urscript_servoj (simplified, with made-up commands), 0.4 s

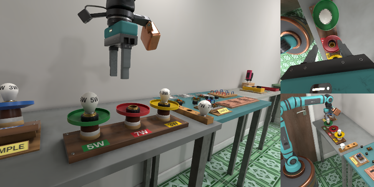R joints -10 -5 106 0 79 97, 595 92 948, -1 0 -100, 100 4 -1, 65. Camera 226 237 978, 84 -50 -21, -50 -87 5
servoj([-0.1688, -0.0853, 1.8519, 0.0040, 1.3800, 1.6956])
rq_move(104)

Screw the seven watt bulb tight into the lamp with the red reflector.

servoj([0.0418, -0.1163, 1.9070, 0.0011, 1.3512, 0.9177])
